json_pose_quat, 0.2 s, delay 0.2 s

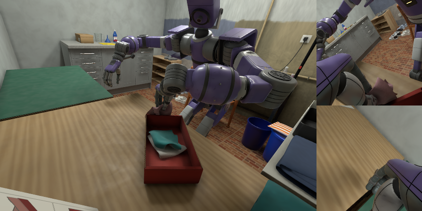R 495 -271 91, -1 0 -100, 89 46 0, 47, tips 15 16 124, 21 77 126, 4 78 125, -13 78 122. L 424 136 112, -9 -20 -98, 40 89 -21, 0, tips 15 -35 125, 17 -50 125, 3 -49 126, -13 -47 122. Base. Camera 792 568 406, -55 -70 -46, -81 58 8
{"right": {"position": [0.495, -0.271, 0.091], "rotation": [0.002, -0.518, -0.856, 0.001], "gripper": 0.047, "thumb": [0.015, 0.016, 0.124], "index": [0.021, 0.077, 0.126], "middle": [0.004, 0.078, 0.125], "ring": [-0.013, 0.078, 0.122]}, "left": {"position": [0.424, 0.136, 0.112], "rotation": [0.022, -0.209, -0.972, 0.106], "gripper": 0.000, "thumb": [0.015, -0.035, 0.125], "index": [0.017, -0.050, 0.125], "middle": [0.003, -0.049, 0.126], "ring": [-0.013, -0.047, 0.122]}, "base": [0.000, 0.000, 0.000]}

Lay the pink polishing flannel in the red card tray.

{"right": {"gripper": 0.046, "thumb": [0.015, 0.015, 0.124], "index": [0.021, 0.078, 0.126], "middle": [0.003, 0.078, 0.125], "ring": [-0.012, 0.079, 0.121]}, "left": {"position": [0.444, 0.170, 0.103], "rotation": [0.021, -0.181, -0.975, 0.129], "thumb": [0.018, -0.059, 0.116], "index": [0.019, -0.036, 0.120], "middle": [0.004, -0.043, 0.122]}}
